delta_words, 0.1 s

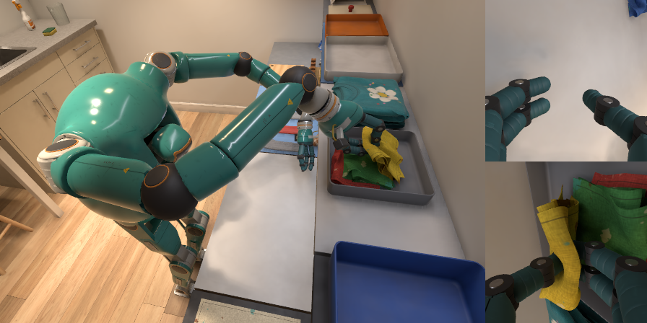R 259 426 453, 75 67 -2, -66 74 15, 0, tips 0 -7 142, 12 6 144, -12 6 144. L 191 788 729, -2 74 -68, -51 -59 -63, 31, tips 0 25 145, 12 -23 147, -12 -23 146. Base. Camera 877, -5 71 70, 100 7 0

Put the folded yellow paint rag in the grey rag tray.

R left 8 down 6 away 2 tipaway 1 tipleft 5t500520487i500483491m500483491 L right 0 open 1t500500500i500499500m500500500 B500500500
